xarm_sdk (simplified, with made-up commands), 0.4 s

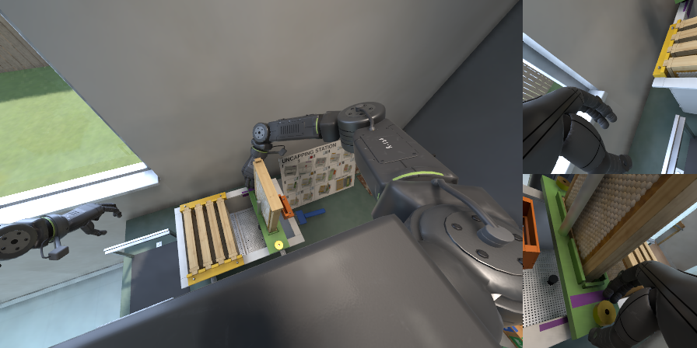R 461 -116 259, 1 0 -100, -65 76 0, 39, tips 13 13 104, 19 65 105, 6 65 105, -8 34 55, -18 33 50. L 424 360 335, 0 0 -100, -82 58 0, 42, tips 13 -12 104, 20 -67 106, 5 -67 105, -8 -33 56, -18 -33 50. Base. Head -19 57. Camera 120 -22 864, 51 -18 -84, -33 -94 0
right.set_servo_cartesian([460.8, -115.6, 259.1, -179.9, 0.4, -139.8])
right.set_gripper_position(416)
right.move_thumb(12.6, 13.0, 104.5)
right.move_index(19.5, 64.8, 105.5)
right.move_middle(5.7, 65.3, 105.2)
right.move_ring(-8.1, 34.0, 55.4)
right.move_little(-17.7, 32.5, 50.1)
left.set_servo_cartesian([423.8, 360.1, 335.5, 179.9, 0.0, -125.3])
left.set_gripper_position(446)
left.move_thumb(12.8, -11.9, 104.4)
left.move_index(20.1, -66.8, 105.7)
left.move_middle(5.4, -66.7, 105.1)
left.move_ring(-8.3, -33.5, 55.7)
left.move_little(-17.9, -32.9, 50.1)
base.move(0.0, 0.0, 0.0)
head.move(-19.3, 57.2)

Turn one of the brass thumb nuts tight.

right.set_servo_cartesian([461.6, -116.5, 259.0, -179.9, 0.5, -139.8])
right.set_gripper_position(345)
right.move_thumb(12.6, 18.0, 104.5)
right.move_index(19.5, 59.8, 105.5)
right.move_middle(5.7, 60.3, 105.2)
right.move_little(-17.5, 32.6, 50.3)
left.set_servo_cartesian([423.8, 360.2, 335.4, 179.8, 0.0, -125.3])
left.set_gripper_position(447)
left.move_thumb(12.9, -11.9, 104.4)
left.move_index(20.1, -67.1, 105.7)
left.move_middle(5.4, -67.4, 105.3)
left.move_little(-17.7, -32.9, 50.2)
